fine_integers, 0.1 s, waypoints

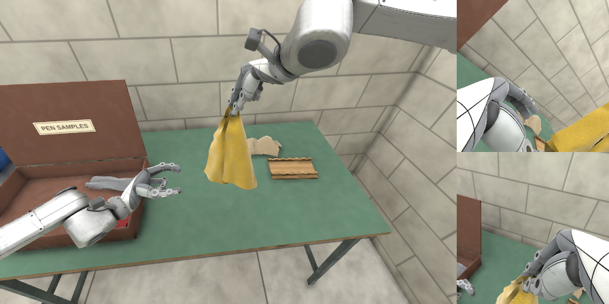R 545 -75 1254, 0 42 -91, 100 1 0, 0, tips 18 45 135, 26 58 137, 9 54 137, -11 47 60. L 524 100 1044, 7 -99 -8, -100 -7 0, 59, tips 12 -13 134, 26 -89 136, 7 -89 135, -11 -43 71. Base. Camera 134 -9 1509, 72 -9 -69, -12 -99 0
54531,-7479,125434,-19731,-19853,-4349,0,1755,4492,13477,2627,5847,13672,860,5425,13664,-1078,4680,6016,52356,9984,104401,13191,-12344,12231,5932,1248,-1343,13413,2587,-8883,13572,729,-8908,13499,-1081,-4332,7147,0,0,0

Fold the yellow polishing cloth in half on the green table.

54563,-7501,125447,-19723,-19852,-4316,0,2009,6962,12372,2209,4300,13044,512,4069,12884,-1076,4687,6018,53857,4714,105579,11754,-13364,10721,5915,1193,-1334,13407,2585,-8900,13573,727,-8918,13499,-1069,-4307,7101,68,3,2
